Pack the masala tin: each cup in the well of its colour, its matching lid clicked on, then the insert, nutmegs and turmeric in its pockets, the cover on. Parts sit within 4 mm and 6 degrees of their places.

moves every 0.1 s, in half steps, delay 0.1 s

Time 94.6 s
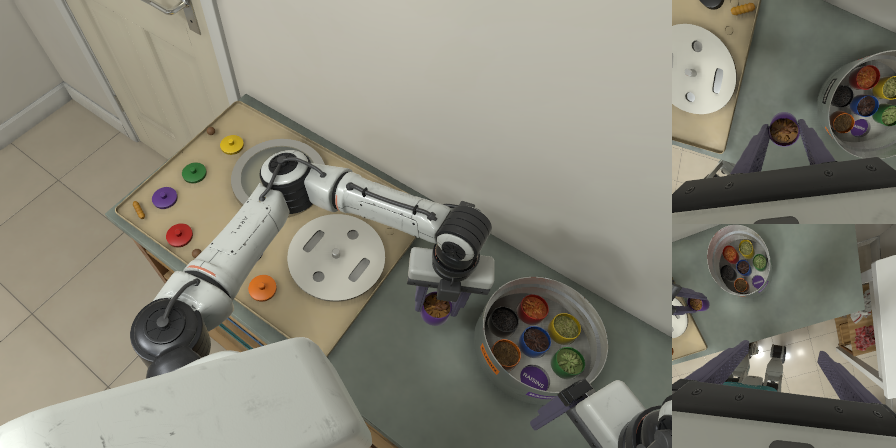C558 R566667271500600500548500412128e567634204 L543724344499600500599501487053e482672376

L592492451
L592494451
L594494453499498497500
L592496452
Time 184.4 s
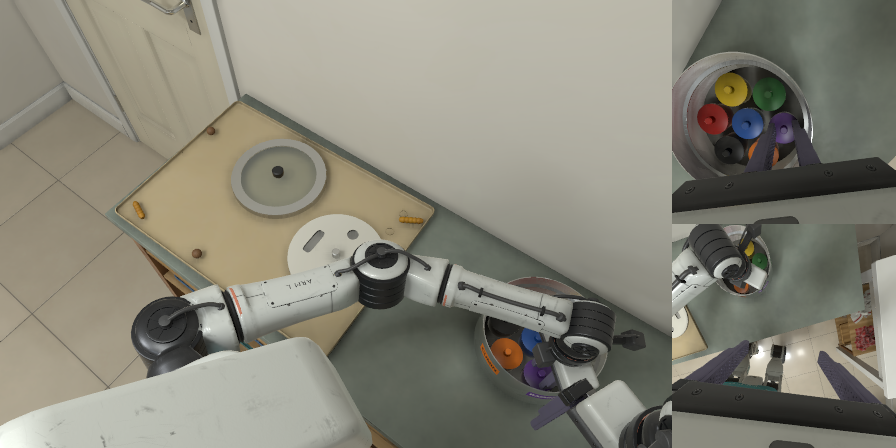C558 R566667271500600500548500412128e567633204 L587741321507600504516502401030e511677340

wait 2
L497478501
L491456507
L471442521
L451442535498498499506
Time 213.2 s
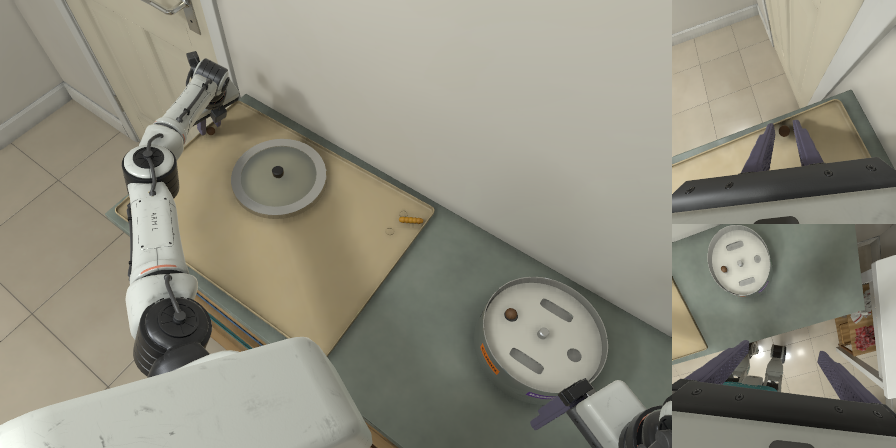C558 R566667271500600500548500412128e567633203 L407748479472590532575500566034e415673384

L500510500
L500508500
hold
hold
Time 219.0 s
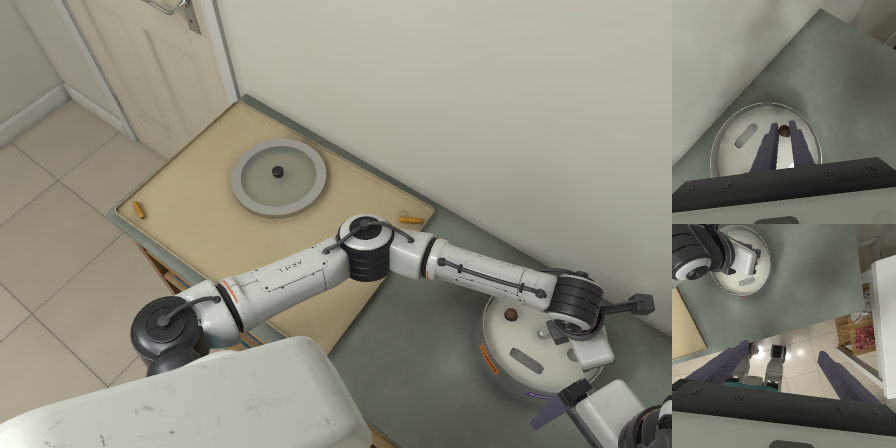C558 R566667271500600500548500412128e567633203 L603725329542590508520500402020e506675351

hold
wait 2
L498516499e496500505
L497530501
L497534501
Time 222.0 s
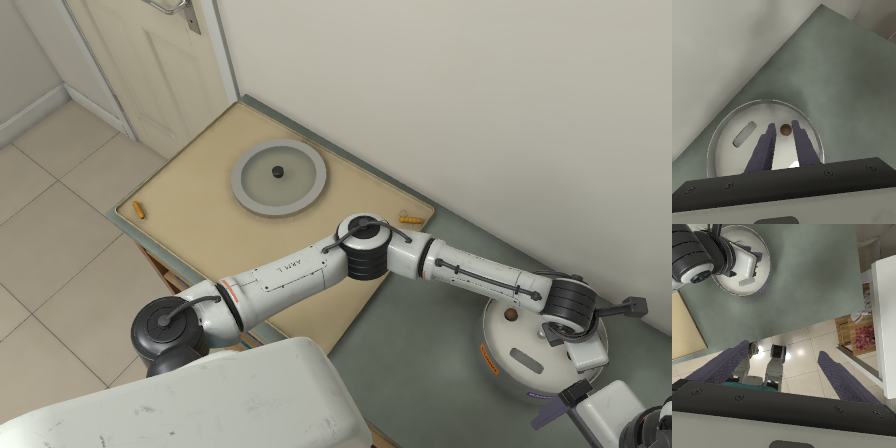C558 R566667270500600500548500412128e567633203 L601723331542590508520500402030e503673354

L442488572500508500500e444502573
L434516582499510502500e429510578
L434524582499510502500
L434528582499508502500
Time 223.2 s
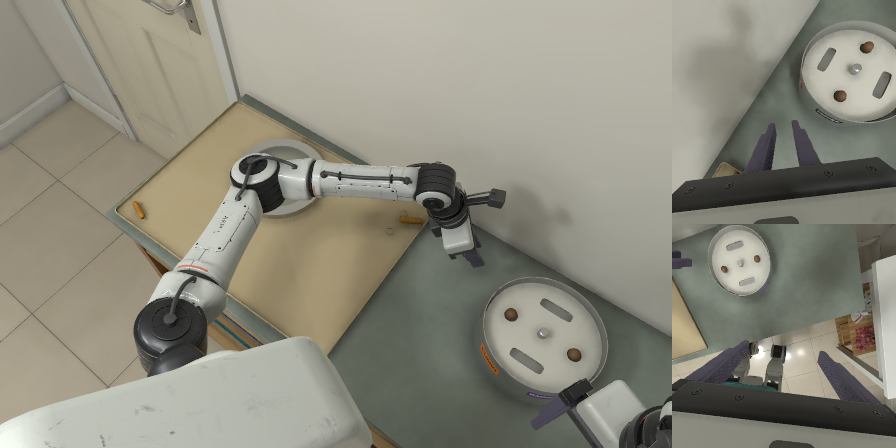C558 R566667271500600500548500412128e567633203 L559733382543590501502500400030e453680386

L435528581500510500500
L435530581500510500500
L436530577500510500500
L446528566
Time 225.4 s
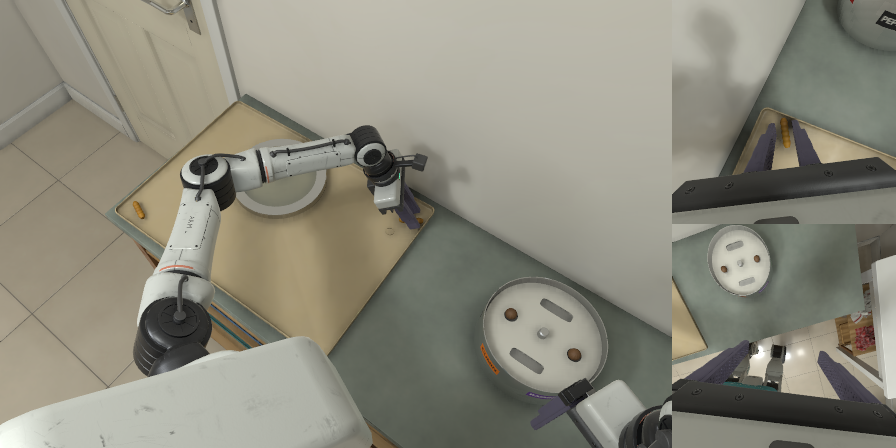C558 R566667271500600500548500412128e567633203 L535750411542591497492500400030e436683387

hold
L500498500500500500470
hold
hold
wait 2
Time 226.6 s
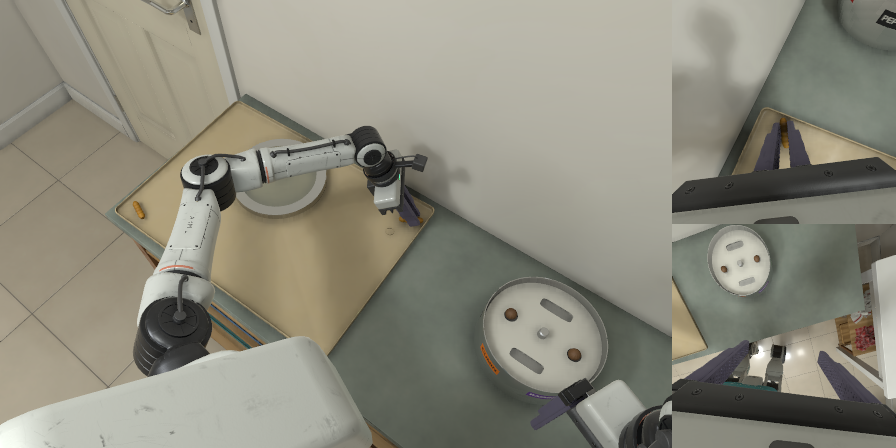C558 R566667271500600500548500412128e567633203 L535745411543590497492500400013e436681387

L519422482
L535424468499506502500
L551436453499514502500
L562456440500518500500
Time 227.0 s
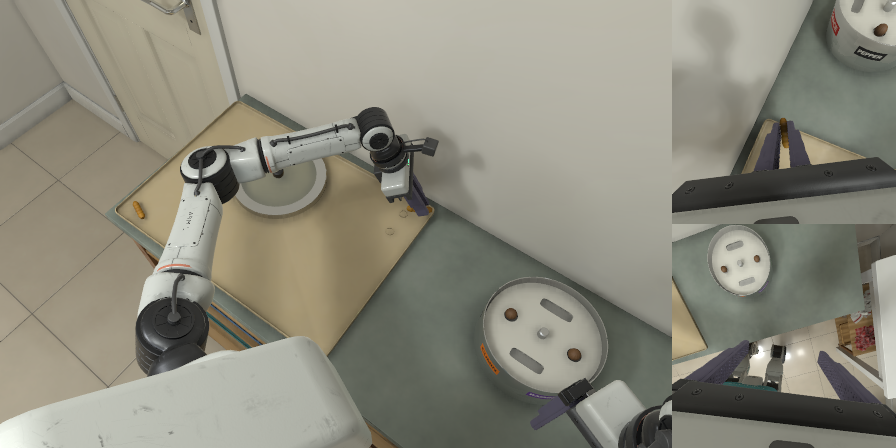C558 R566667271500600500548500412128e567633203 L543729404542591495487500401013e443678388

L570476432500520500500
L575490429498520499500e570496489
L575498429499520497500
L575500429501518498500
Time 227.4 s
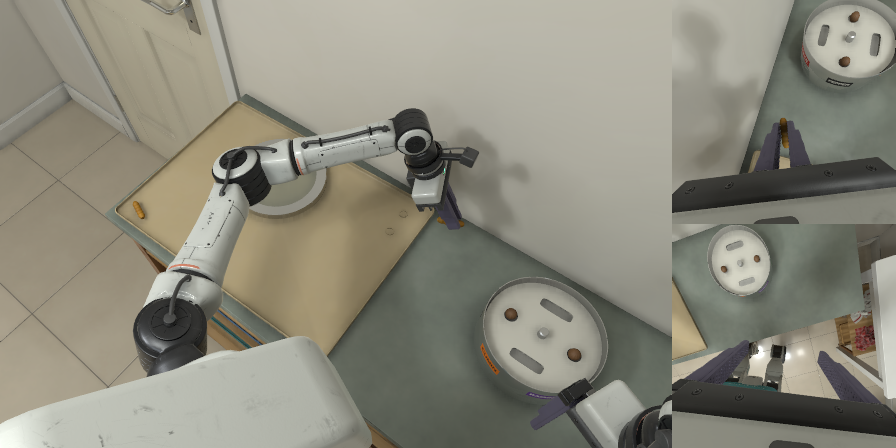C558 R566667271500600500548500412128e567633203 L557726391541591488474499404013e458677386

L573500429500518500500
L575500429500518500500
L575500429501518498500
L575500429501518498500
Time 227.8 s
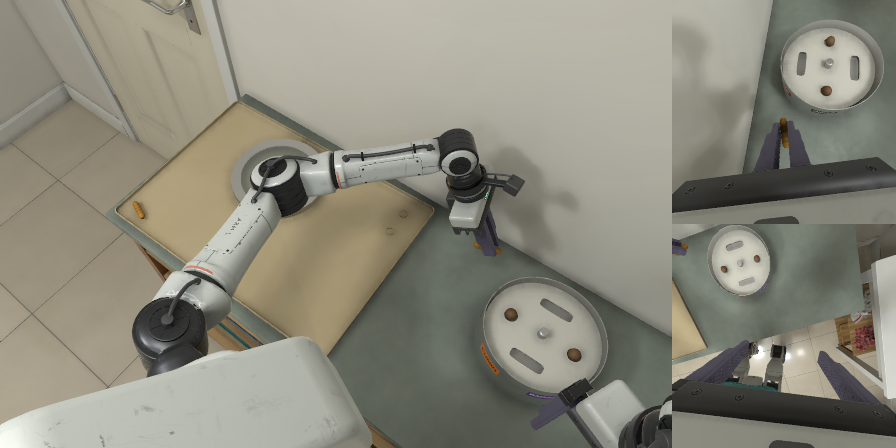C558 R566667271500600500548500412128e567633203 L573726375538591482460499408013e476678379

L572500430501518498500
L572500430501518498500
L569498433501516498500
L559498443501514498500
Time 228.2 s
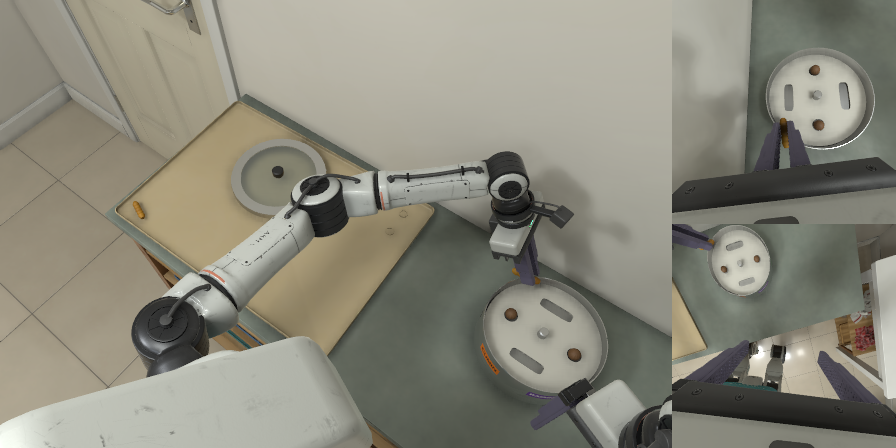C558 R566667271500600500548500412128e567633203 L589726360536590477447499415013e493676366

L549500454503512499500
L534500470
L521500482500504500500
L512500491
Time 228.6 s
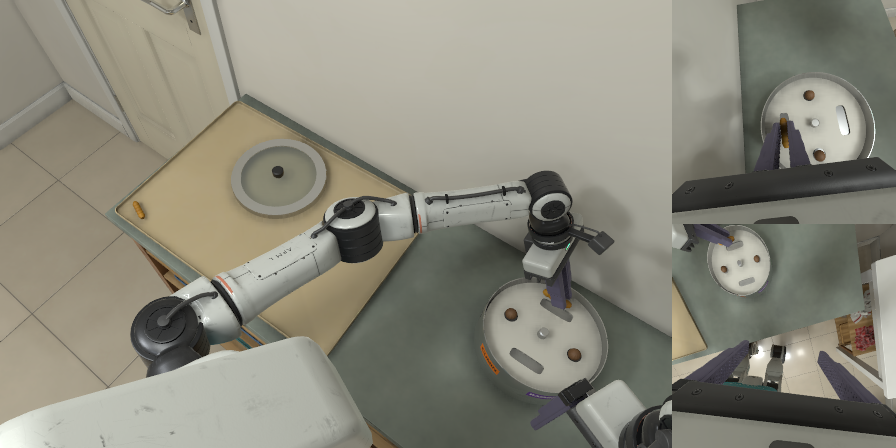C558 R566667270500600500548500412128e567633203 L599726351534591475441500419013e502673356

hold
hold
hold
L500500500
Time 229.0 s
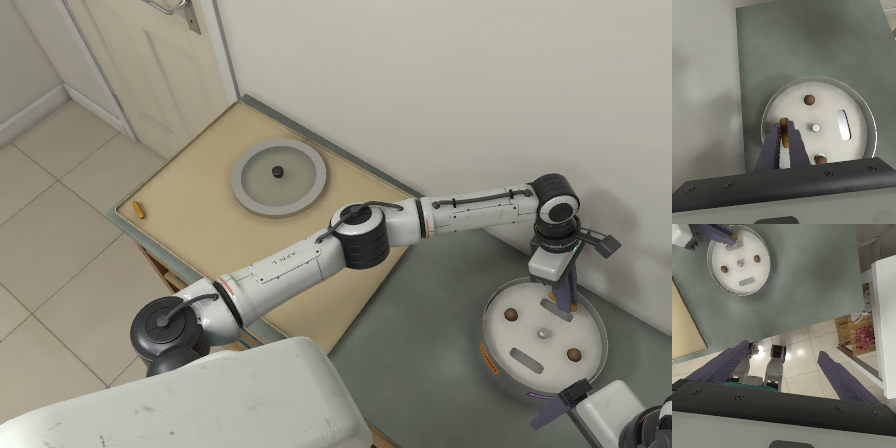C558 R566667271500600500548500412128e567633203 L600726350534591475441500420013e503673355

hold
hold
L500512500
L498526499500502500500
L498530499
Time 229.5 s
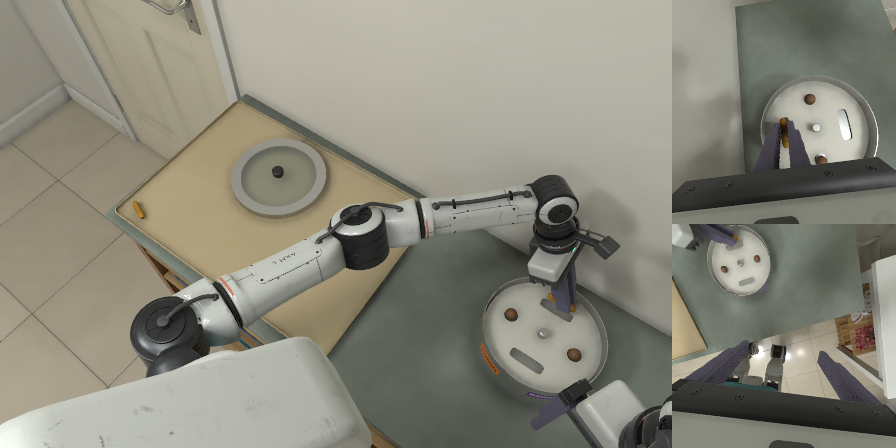C558 R566667271500600500548500412128e567633203 L600729350534591474440500420013e503674355

L500526500
L500522500
L500516500
L500508500
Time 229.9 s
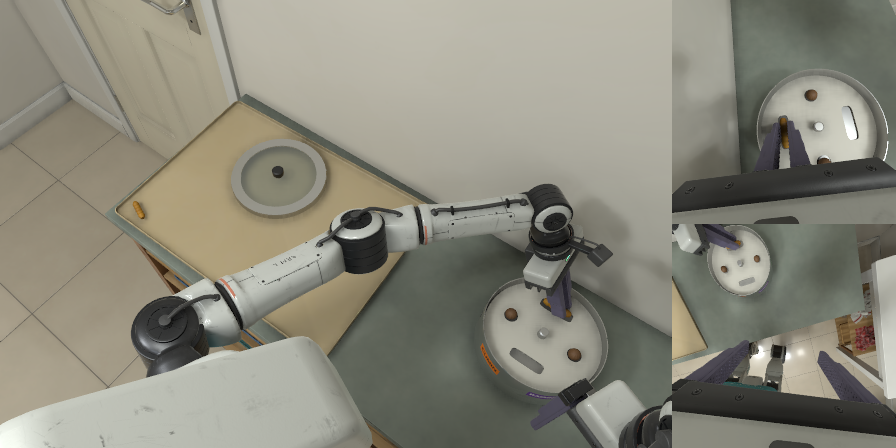C558 R566667271500600500548500412128e567633203 L600734350534590474440500420013e503677355

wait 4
L500500500500500500515
L500500500500500500511
hold
hold
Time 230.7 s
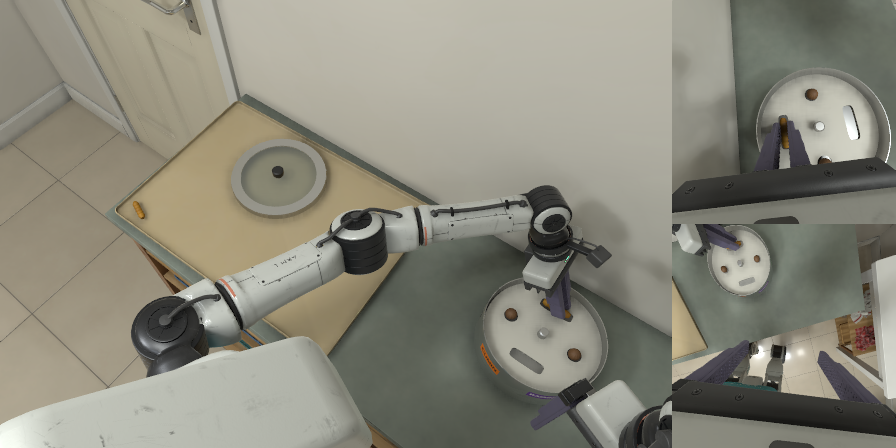C558 R566667271500600500548500412128e567633203 L600734350534591474440500420025e503677355

hold
hold
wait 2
L496480501e494488511
L488460504500498500500e482482525
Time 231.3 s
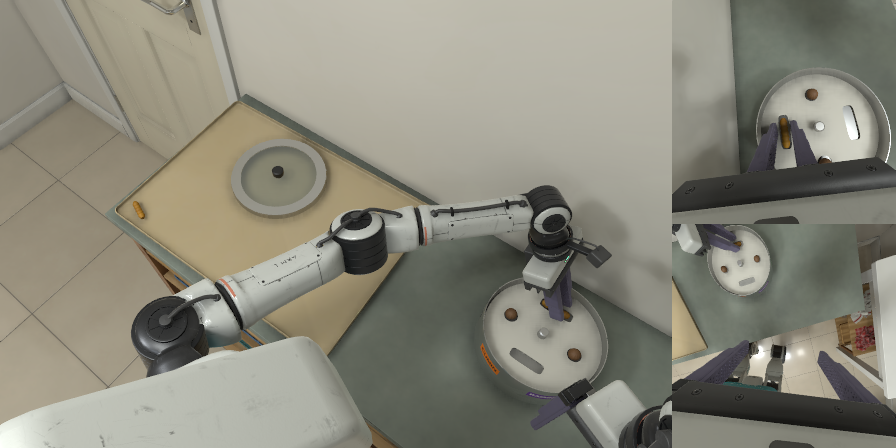C558 R566667271500600500548500412128e567633203 L599733350534590474440500420024e502676355

L465452513502492501500e462486552
L444460520501484503500
L428476527501472504500
L416490531502464505500
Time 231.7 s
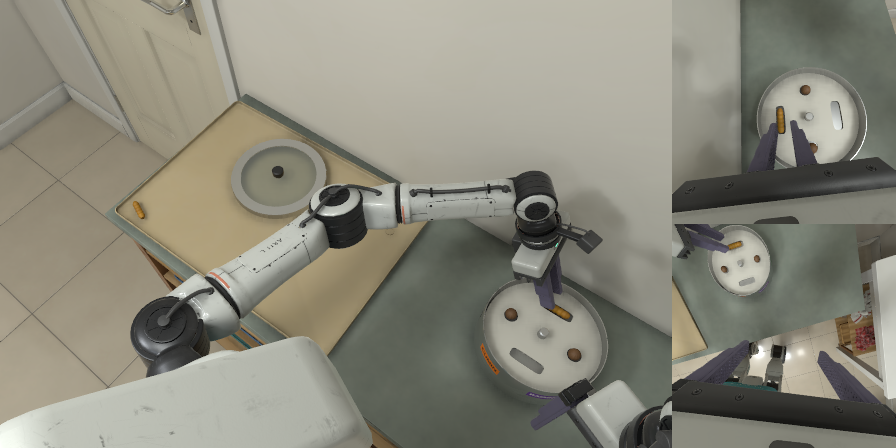C558 R566667271500600500548500412128e567633203 L588724354536591480451500413024e490675369

L402502535502462507500
L393510538500460506500
L390514539500460506500
L388514538499460508500e407496541
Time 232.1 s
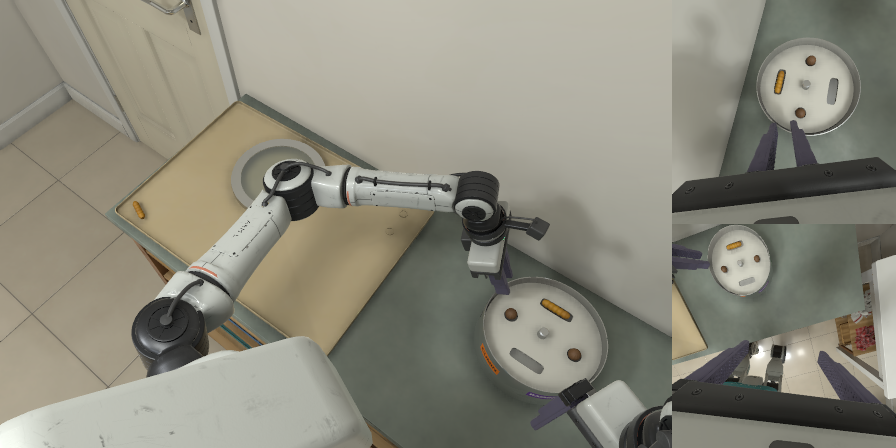C558 R566667271500600500548500412128e567633203 L563726362536593494482501402024e469677382

L386514539499460508500
L386512539499460508500
L386514539499458508500
L386514537499458508500
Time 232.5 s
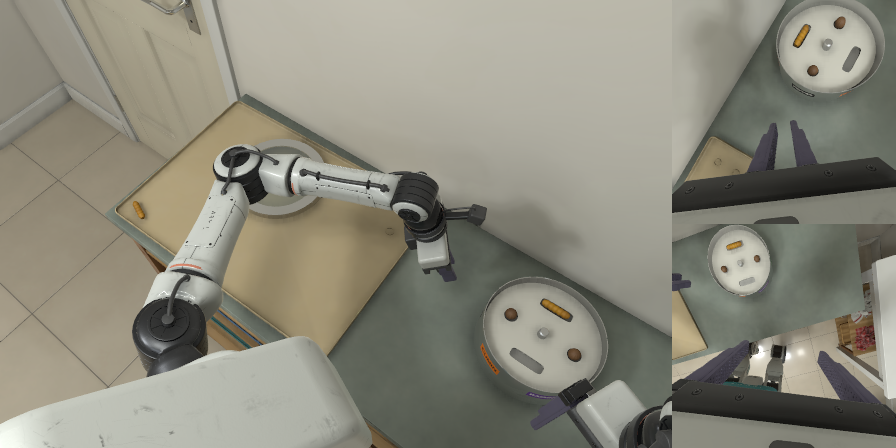C558 R566667271500600500548500412128e567633203 L541728369533594503509500400024e448676388

L386514537497460509500
L386512539497460509500
L386512539497460508500
L385514537497460508500
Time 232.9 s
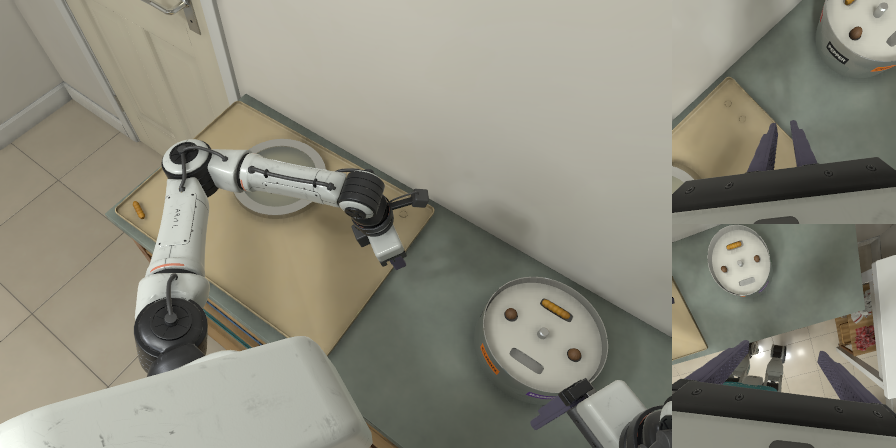C558 R566667271500600500548500412128e567633203 L513731378525596512543500410024e426673387

L385514535497460508500
L387512536495460507500
L387512536495460507500
L385512535495460507500
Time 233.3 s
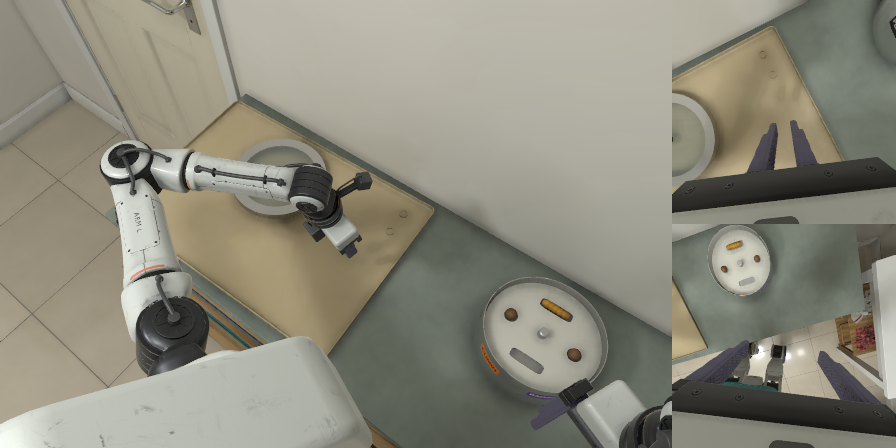C558 R566667271500600500548500412128e567633203 L491734385518597515565500424024e404666380

L386512533495460507500e417468448
L386512533494460504500e422472440
L388512534494460504500e427472437
L386512533494460504500e440476438
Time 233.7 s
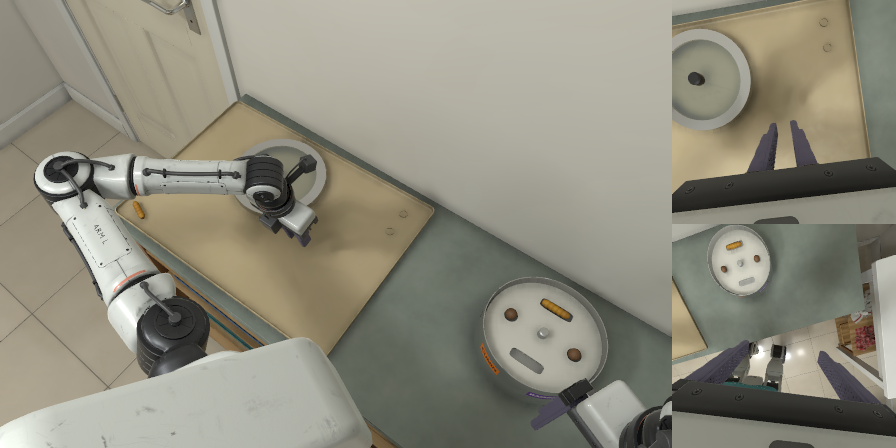C558 R566667271500600500548500412128e567634204 L465736392510598515585499448024e386659367

L388512534494460504500
L386514533494460504500
L387512531494460504500
L387512531495460502500
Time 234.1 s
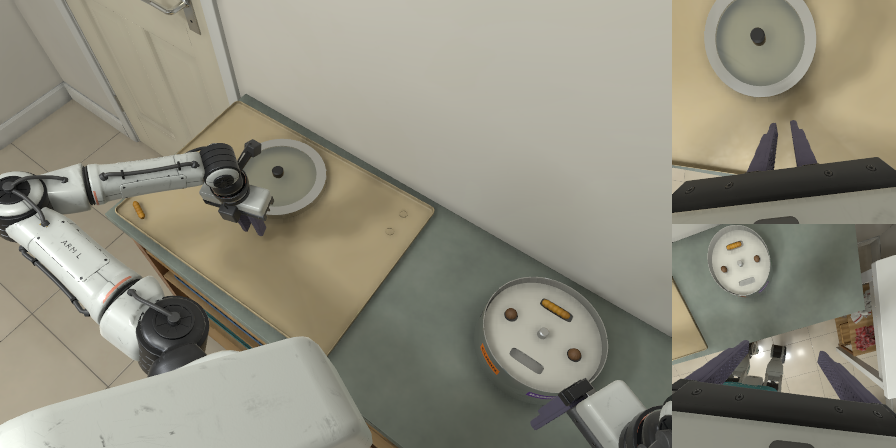C558 R566667271500600500548500412128e567633203 L440739399503599512597500476024e375654353

L388512534495460502500e474490454
L388512532493460502500e479496463
L388512532493460502500e485498471
L388510532496460501500e489500477
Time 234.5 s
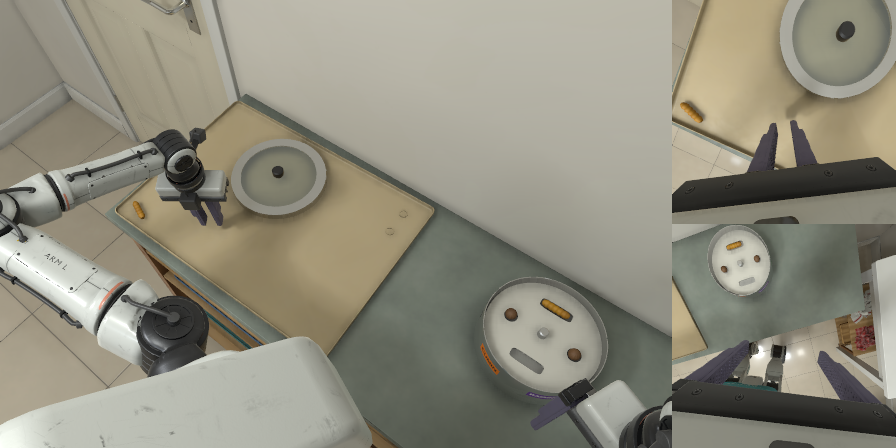C558 R566667271500600500548500412128e567633203 L415742405500600508600500507024e371652344

L388510532496460501500e493500485
L390512533494460500500e496506494
L393512531494462500500e497514501
L400512530496464499500e501510504
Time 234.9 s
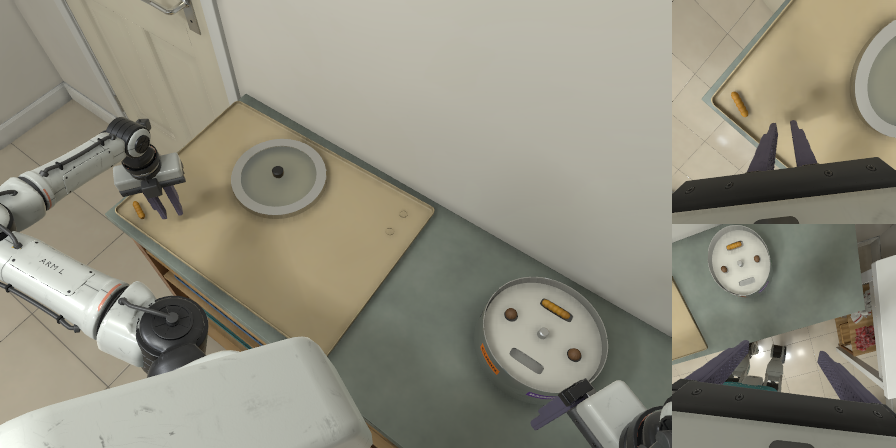C558 R566667271500600500548500412128e567633203 L391744412499600503593500536024e369654342

L415508524496468499500e503510510
L429506519496474501500
L450506514497482501500
L471504511500488500500
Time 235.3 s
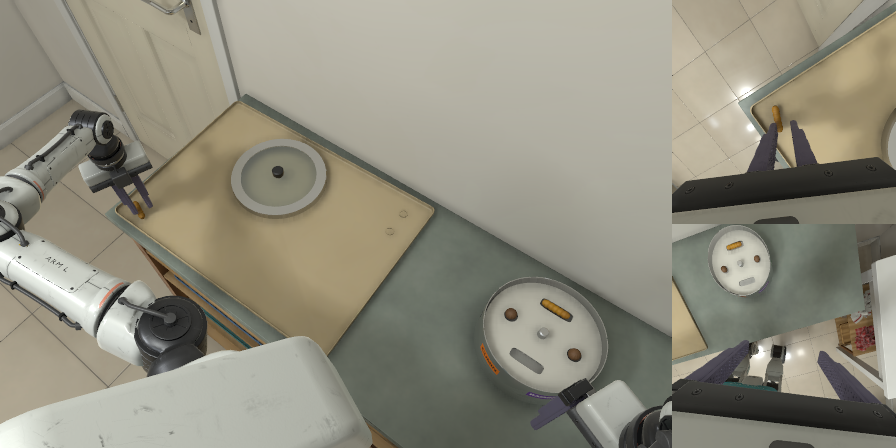C558 R566667271500600500548500412128e567633203 L375746417501600500583500555024e370657345

L485500505
hold
hold
hold
hold
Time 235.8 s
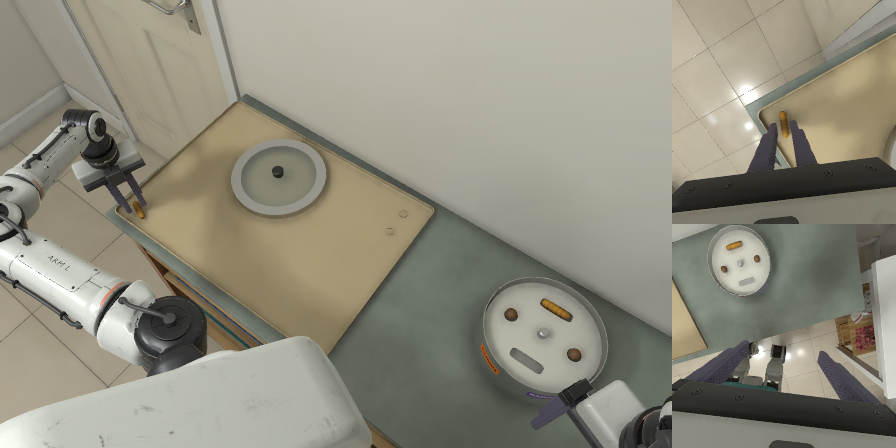C558 R566667271500600500548500412128e567633203 L373746417500600500583500556024e370657345

L500502500
L500508500
L500512500500502500500
L499512502
L499510502
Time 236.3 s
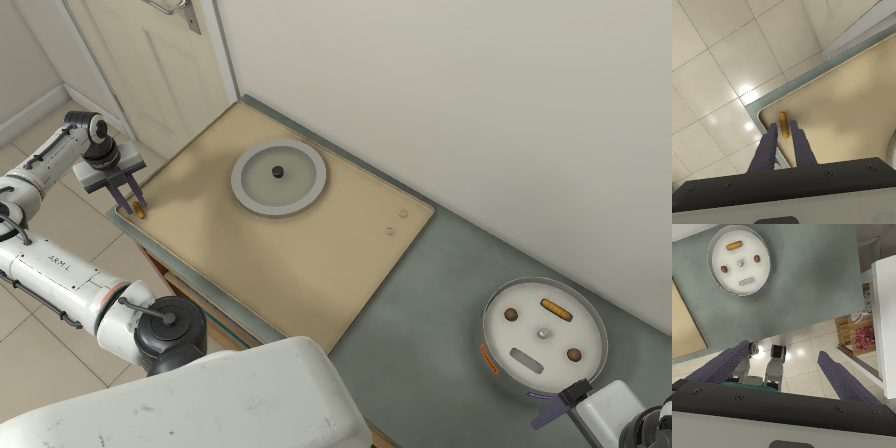C558 R566667271500600500548500412128e567633203 L373748417500600500583500556024e370658346

L500510500
L501512498
L500512500
L502508501
